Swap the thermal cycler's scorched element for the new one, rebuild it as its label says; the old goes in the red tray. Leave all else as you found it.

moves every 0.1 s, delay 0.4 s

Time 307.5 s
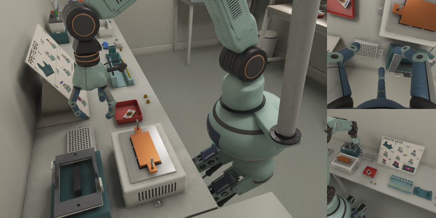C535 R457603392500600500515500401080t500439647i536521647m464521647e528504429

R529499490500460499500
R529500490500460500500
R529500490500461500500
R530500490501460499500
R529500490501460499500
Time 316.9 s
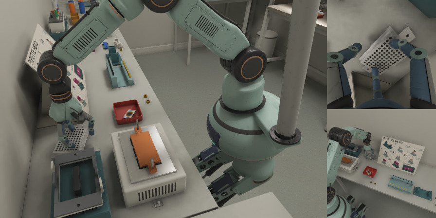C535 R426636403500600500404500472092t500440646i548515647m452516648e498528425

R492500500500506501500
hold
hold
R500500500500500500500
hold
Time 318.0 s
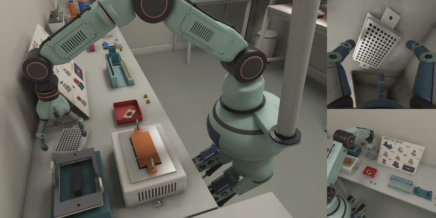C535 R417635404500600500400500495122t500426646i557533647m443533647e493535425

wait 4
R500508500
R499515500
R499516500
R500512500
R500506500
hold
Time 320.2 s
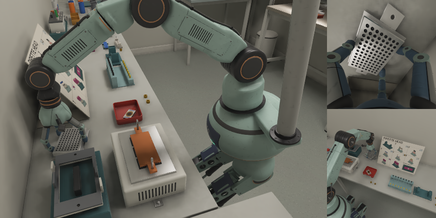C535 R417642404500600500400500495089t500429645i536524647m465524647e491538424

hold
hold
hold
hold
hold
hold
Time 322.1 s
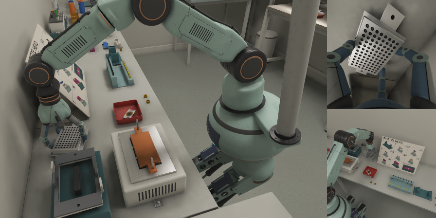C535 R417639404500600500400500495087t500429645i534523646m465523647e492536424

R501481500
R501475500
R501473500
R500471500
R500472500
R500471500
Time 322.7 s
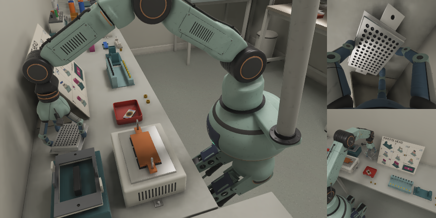C535 R417634404500600500400500495087t500429645i534523646m465523647e494534425

R501471500
R501471500
R501472500
R501472500
R500471500
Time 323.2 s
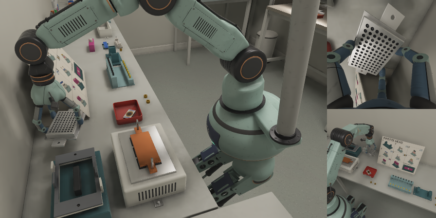C535 R417620404500600500400500495087t500429645i534523646m465523647e497529426

R500472501
R500472501
R501472500
R501471500
R502472500500499499500
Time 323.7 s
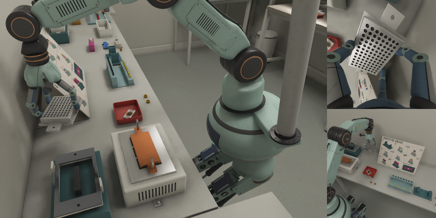C535 R417605404500600500400500495087t500429645i534523646m465523647e500525426

R505475499500495499500
R514482496500483500500
R524491493500471500500
R530498491500464499500
R532503490501460499500
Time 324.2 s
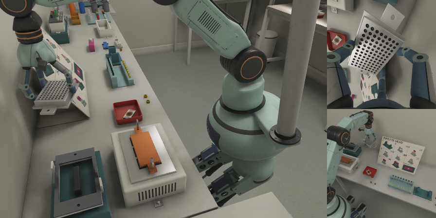C535 R417591404500600500400500494087t500429645i534523646m465523647e501524427

R532505490501459499500
R533505490500459499500
R532505490500459499500
R532505491500459499500
R532505490500460499500
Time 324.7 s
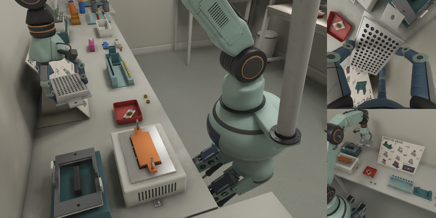C535 R431589399500600500422500437087t500429645i534523646m465523647e515512427

R532505490501460499500
R532504490501459499500
R532504490500459499500
R533505491500459499500
R533505490500459500500
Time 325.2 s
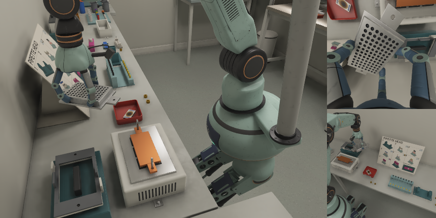C535 R449593394500600500489499401087t500429645i534523646m465523647e526504429

R532505490500459500500
R531505491501460500500
R532505491501459500500
R533505490500459500500
R532505490500460499500
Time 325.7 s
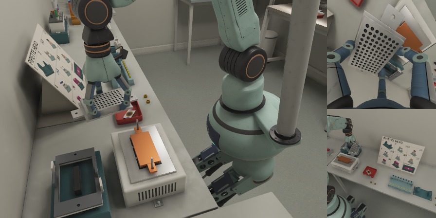C535 R467596388500600499562499422087t500429645i534523646m465523647e536500431

R531506490500460500500
R530509490500461500500
R528513491500464500500
R518515495500477500500
R509515498500489500500
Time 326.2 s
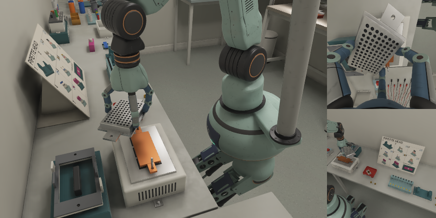C535 R484600383501600500599499487087t500429645i534523646m465523647e543497434

R502509499
hold
hold
hold
hold
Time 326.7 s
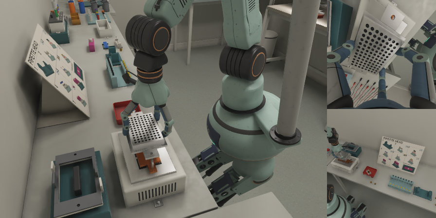C535 R495608380501600500595499532087t500429645i534523646m465523647e543497433

R500499500499500501500
hold
R500500501
R500500500500500501500
R500501500
R500502500
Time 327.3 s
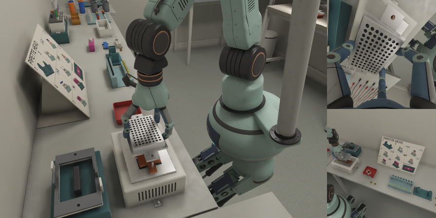C535 R494609380500600500595500532087t500429645i534523646m465523647e544497433

R500502500
R500501500
hold
hold
hold
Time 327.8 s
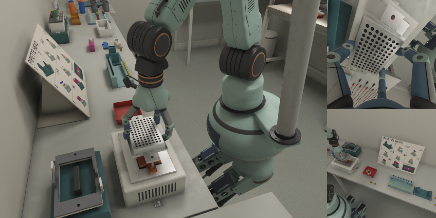C535 R494610380500600500595500532087t500429645i534523646m465523647e543497433

R500502500
R500506500
R500506500
R500504500
R500502500
hold
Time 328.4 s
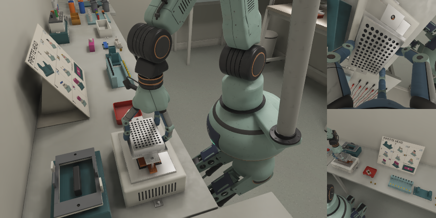C535 R494612380500600500595500532087t500429645i534523646m465523647e542498432

hold
R500499500
R500497500
R500496500
R501495500
R501496500500499501500
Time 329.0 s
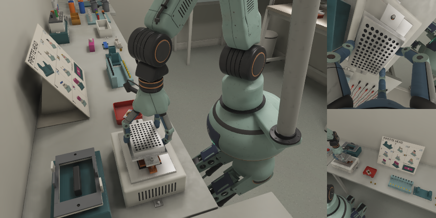C535 R494613380499600499595501532087t500429645i534523646m465523646e542498432

hold
R500499500
R500500500
R500501500
R500501500
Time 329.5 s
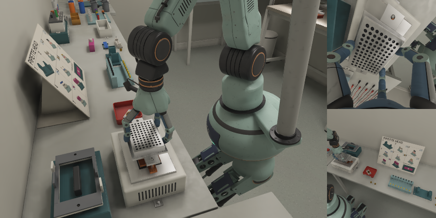C535 R494612380499600500595501532087t500429645i534523646m465522646e542498432

R500501500
R500502500
hold
hold
R500499500
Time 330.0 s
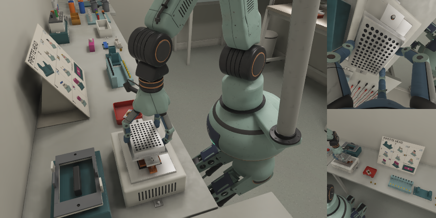C535 R494613380499600500595501532087t500429645i534523646m465523646e542498432

R500497500
R500496500
R500495500
hold
hold
R500499500500501500500
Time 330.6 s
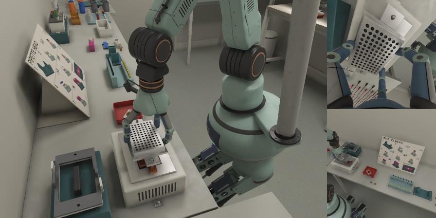C535 R494613380499600499595501533087t500429645i534523646m465522646e542498432

R500500500
R500501500
R501501500
R501501500
R500501500
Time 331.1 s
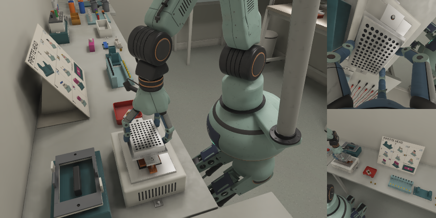C535 R494612380500600500595500532087t500429645i534523646m465522646e542498432

R500501500
hold
hold
R500499500
R500497500
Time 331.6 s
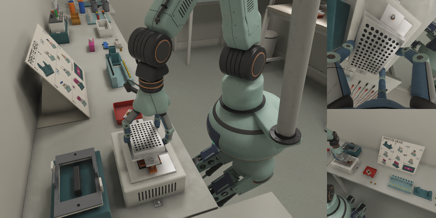C535 R494613380499600499595501532087t500429645i534523646m465522646e542498432

R500496500
R500495500
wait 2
R500499500
R500500500
R500501500
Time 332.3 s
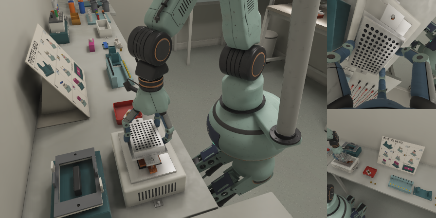C535 R494612380500600500595500532087t500429645i534523646m465522646e542498432

R500501500
R500501500
R500502500
hold
hold
R500499500
